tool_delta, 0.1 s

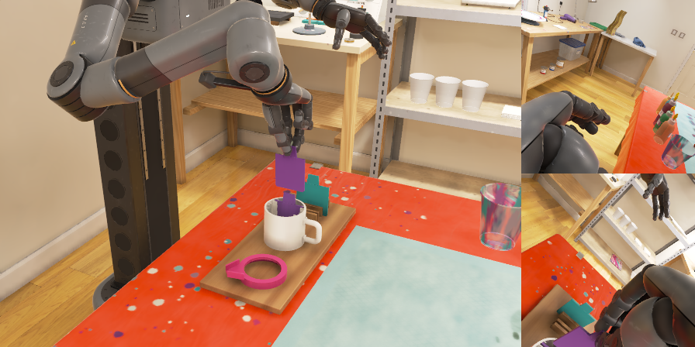R 51 387 896, 15 99 1, 44 -7 89, 0, tips 16 40 123, 24 54 124, 6 53 124, -14 42 56. L 234 305 1292, 11 56 -82, -99 -4 -15, 96, tips 17 13 122, 29 -106 123, 6 -107 125, -18 -107 121. Base. Camera 587, 0 44 90, 100 -1 0

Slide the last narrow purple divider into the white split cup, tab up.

R501478502500500499500t502518493i499490496m500491495r500500500 L500500500 B500500500
